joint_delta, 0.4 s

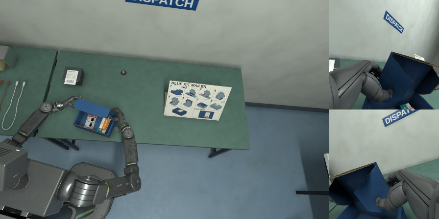R joints 11 33 -32 85 120 -22 -23, 523 -104 947, 10 91 -40, 98 -3 18, 30, tips 13 22 103, 17 63 105, 3 67 105, -10 68 102, -23 68 93. L joints 9 20 -16 82 98 -39 -17, 528 91 945, 5 -91 -41, -98 4 -19, 32, tips 13 -21 103, 17 -64 105, 4 -67 105, -10 -68 103, -23 -69 92. Torso joints 864. Base. Camera 139 -413 2227, 38 -1 -93, 26 -96 12

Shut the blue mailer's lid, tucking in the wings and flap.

R516489477498483520518495t501503500i500496500m500498500r500491500l500493499 L509485485496482514511485t501492499i500508499m500505500r500506500l500506500 B500500500
